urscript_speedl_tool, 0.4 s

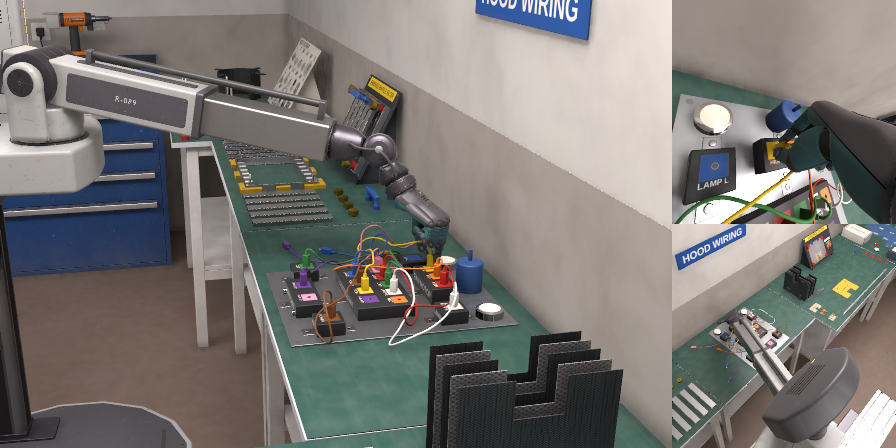R 186 613 1585, -4 100 -7, 90 1 -44, 0, tips 16 44 123, 16 66 123, 6 33 71, -8 29 64, -17 31 56. Base. Camera 678, 0 33 95, 100 0 0

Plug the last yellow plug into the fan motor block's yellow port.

speedl(in_tool([0.004, -0.002, 0.010, 0.00, 0.00, 0.00]), a=5)
rq_move(255)
set_thumb([0.003, 0.005, -0.008])
set_index([0.003, -0.005, -0.005])
set_middle([0.000, 0.000, 0.000])
set_ring([0.000, 0.000, 0.000])
set_little([0.000, 0.000, 0.000])
set_base([0.000, 0.000, 0.000])
